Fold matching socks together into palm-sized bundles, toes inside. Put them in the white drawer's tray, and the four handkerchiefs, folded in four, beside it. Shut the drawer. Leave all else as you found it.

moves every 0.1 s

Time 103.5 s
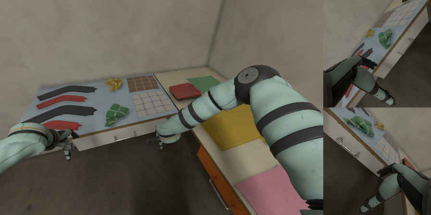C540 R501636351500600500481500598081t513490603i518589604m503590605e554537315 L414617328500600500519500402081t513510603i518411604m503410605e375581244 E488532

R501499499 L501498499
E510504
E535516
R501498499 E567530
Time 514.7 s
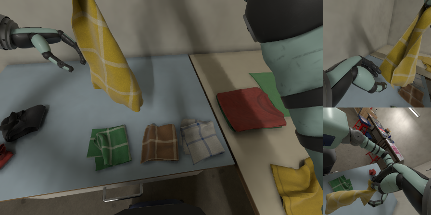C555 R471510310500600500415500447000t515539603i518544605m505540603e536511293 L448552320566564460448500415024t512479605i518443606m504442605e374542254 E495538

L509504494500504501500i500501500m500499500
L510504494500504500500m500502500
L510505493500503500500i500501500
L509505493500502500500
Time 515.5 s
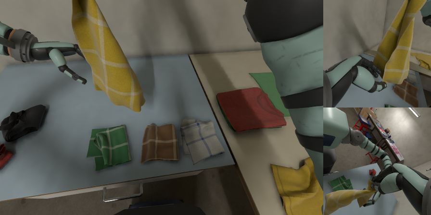C555 R471510310500600500415500447000t515539603i518544605m505540603e536511293 L455558315562564455442500419022t513478605i518444605m504444605e374545255 E495538

L508506494
L506504495
L505502496
hold
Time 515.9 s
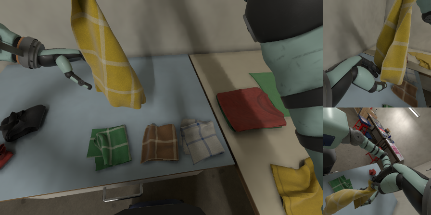C555 R471510310500600500415500447000t515539603i518544605m505540603e536511293 L458561313562564455442500419022t513478605i518444605m504444605e374546255 E495538

hold
hold
hold
hold
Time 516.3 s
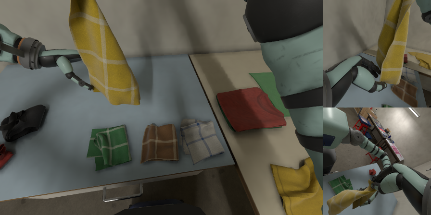C555 R471510310500600500415500447000t515539603i518544605m505540603e536511293 L458561313562564455442500419022t513478605i518444605m504444605e374546255 E495538

hold
hold
hold
hold
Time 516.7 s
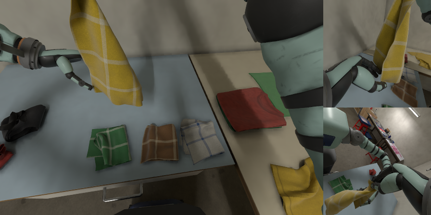C555 R471510310500600500415500447000t515539603i518544605m505540603e536511293 L458561313562564455442500419022t513478605i518444605m504444605e374546255 E495538

hold
hold
hold
hold
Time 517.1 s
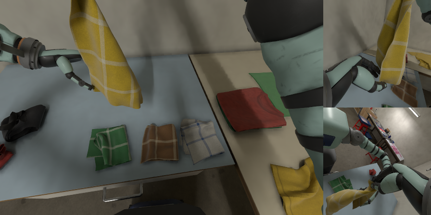C555 R471510310500600500415500447000t515539603i518544605m505540603e536511293 L458561313563564455442500419022t513478605i518444605m504444605e374546255 E495538

hold
hold
hold
hold
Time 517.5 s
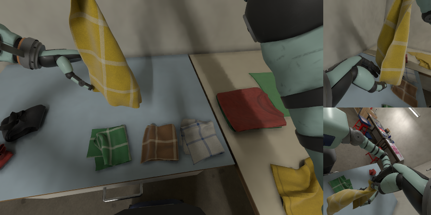C555 R471510310500600500415500447000t515539603i518544605m505540603e536511293 L458561313563564455442500419022t513478605i518444605m504444605e374546255 E495538

hold
hold
hold
hold
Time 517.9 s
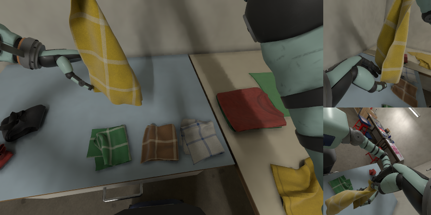C555 R471510310500600500415500447000t515539603i518544605m505540603e536511293 L458561313563564455442500419022t513478605i518444605m504444605e374546255 E495538

hold
hold
L502499497t500499500
L504499495
L505498495
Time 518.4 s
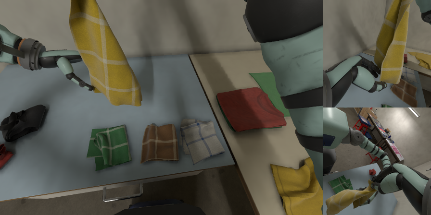C555 R471510310500600500415500447000t515539603i518544605m505540603e536511293 L458561312563564456442500418021t513478605i518444605m504444605e374546254 E495538

L504498495
L503499496
hold
hold
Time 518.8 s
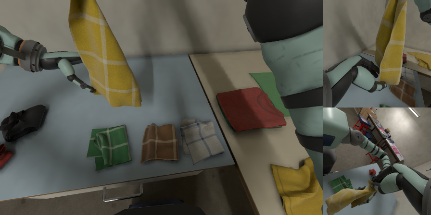C555 R471510310500600500415500447000t515539603i518544605m505540603e536511293 L459561311562564455442500419021t513477605i518444605m504444605e374546254 E495538

Lt500497500i500503500m500502500
Lt500495499i500503499m500501500
L501498499t501488497i500507498m500503499
Lt501483494i500510496m500505498
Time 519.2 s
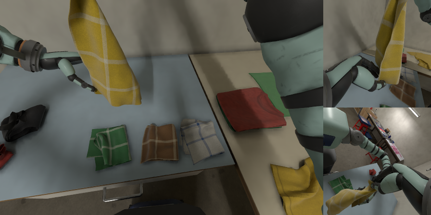C555 R471510310500600500415500447000t515539603i518544605m505540603e536511293 L459561311562564455442500419014t513473604i518447605m504445605e374546254 E495538

Lt501485495i500509497m500505498
Lt502483492i499511496m500507498
Lt502484492i499512496m500506498
Lt503481490i499514494m500506498
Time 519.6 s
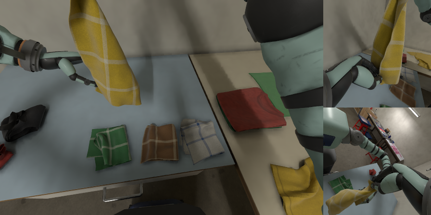C555 R471510310500600500415500447000t515539603i518544605m505540603e536511293 L459561311562564455442500419000t512460600i517453603m504452603e374546254 E495538

Lt504482490i499516493m500505498
Lt504482490i499516492m500505498
Li498516492m500505498
Lt502482490i494514494m500505499
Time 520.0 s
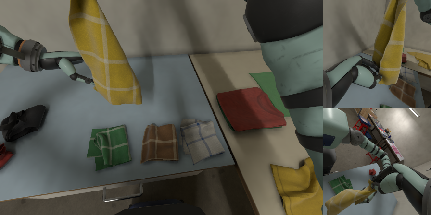C555 R471510310500600500415500447000t515539603i518544605m505540603e536511293 L459561311563564455442500419000t514458600i522455603m503455602e374546254 E495538

Li495515493
Li497516492m501505498
Lt504481489i497517492m501507497
Li499519491
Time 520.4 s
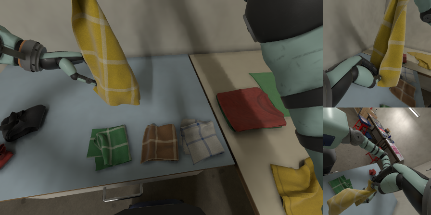C555 R471510310500600500415500447000t515539603i518544605m505540603e536511293 L459561311563564455442500419000t511458600i517454604m503454604e374546254 E495538

R502499499500501500500
R504499499500505500500 L500497499501498502500t506480488
R506500500500509501500 L500495499501497504500t505479488m501508496
R510500501500512501500 L499494499501496506500
